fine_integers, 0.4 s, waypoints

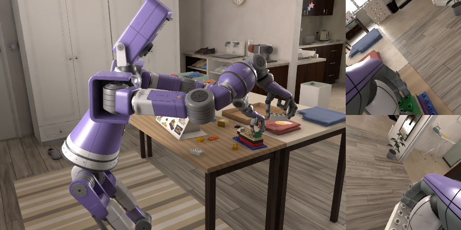R 668 -138 1119, 0 0 -100, 98 -19 0, 58, tips 16 9 124, 24 83 126, 6 82 125, -10 43 55. L 702 290 882, 1 0 -100, -91 -41 -1, 26, tips 16 -27 124, 24 -67 125, 6 -68 125, -10 -43 56. Base. Camera 271 -1306 1498, -1 95 -30, 100 0 -3
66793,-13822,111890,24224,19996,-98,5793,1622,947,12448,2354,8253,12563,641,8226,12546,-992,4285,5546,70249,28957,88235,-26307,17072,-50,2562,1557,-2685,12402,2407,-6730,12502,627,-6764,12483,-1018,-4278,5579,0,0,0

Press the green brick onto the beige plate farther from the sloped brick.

66790,-13819,111905,24223,19995,-96,4323,1625,3647,12048,2264,6883,12422,612,6774,12261,-988,4208,5605,70265,28934,87420,-26351,17008,-63,1095,1909,-5684,11296,2205,-5220,12007,559,-5368,11964,-1016,-4281,5572,-7,-5,-3
